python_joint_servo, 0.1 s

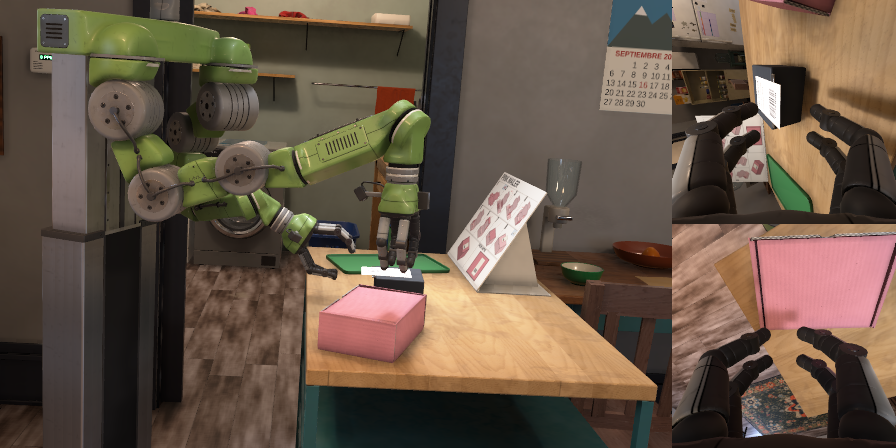R joints -14 25 73 17 62 -151 -14, 595 -73 1031, 3 0 -100, 0 100 0, 29, tips 18 -22 146, 18 22 147, -18 23 146, -18 -22 147. L joints -29 -64 36 131 -25 -75 74, 382 215 947, 82 28 -50, -48 -16 -86, 57, tips 18 36 147, 18 -37 147, -18 -37 147, -18 36 146. Torso joints 691. Base. Camera 976 -1470 1364, -34 92 -18, 93 35 6
right.servo_j([-0.241, 0.434, 1.282, 0.297, 1.077, -2.628, -0.250])
right.gripper.move(0.029)
right.move_thumb(0.018, -0.022, 0.146)
right.move_index(0.018, 0.022, 0.147)
right.move_middle(-0.018, 0.023, 0.146)
right.move_ring(-0.018, -0.022, 0.147)
left.servo_j([-0.499, -1.110, 0.632, 2.287, -0.428, -1.302, 1.293])
left.gripper.move(0.057)
left.move_thumb(0.018, 0.036, 0.147)
left.move_index(0.018, -0.037, 0.147)
left.move_middle(-0.018, -0.037, 0.147)
left.move_ring(-0.018, 0.036, 0.146)
torso.move(0.691)
base.move(0.000, 0.000, 0.000)

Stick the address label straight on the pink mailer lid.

right.servo_j([-0.240, 0.432, 1.283, 0.298, 1.079, -2.629, -0.250])
right.move_index(0.018, 0.023, 0.146)
right.move_ring(-0.018, -0.023, 0.147)
left.servo_j([-0.453, -1.075, 0.602, 2.265, -0.425, -1.250, 1.252])
left.move_thumb(0.018, 0.037, 0.147)
left.move_ring(-0.018, 0.036, 0.147)
